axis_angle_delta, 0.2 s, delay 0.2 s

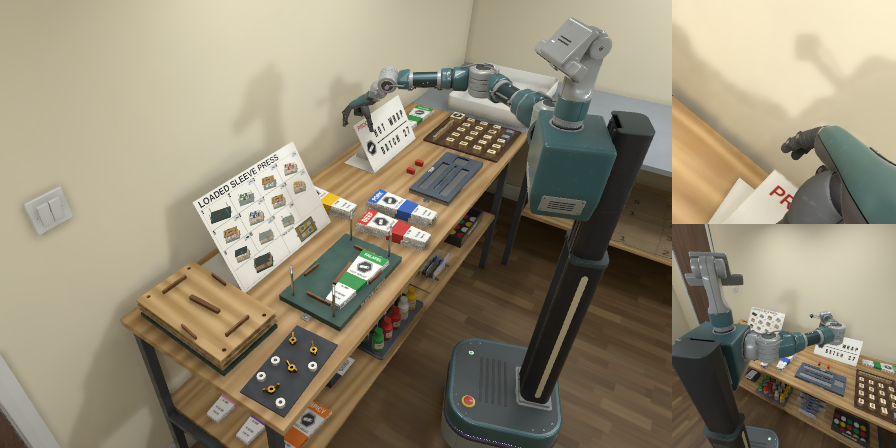R 674 -470 175, 0 0 -100, 97 -26 0, 95, tips 15 -8 124, 24 101 125, 6 102 125, -10 40 66, -22 39 59. Base. Camera 318 1243 1062, 20 -76 -61, -97 -25 0

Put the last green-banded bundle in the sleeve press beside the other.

position: 0.0 0.1 0.0; gripper: 9.5; thumb: 0.0 0.0 0.0; middle: 0.0 0.0 0.0; ring: 0.0 0.0 0.0; little: 0.0 0.0 0.0
base: -2.2 -6.2 0.0
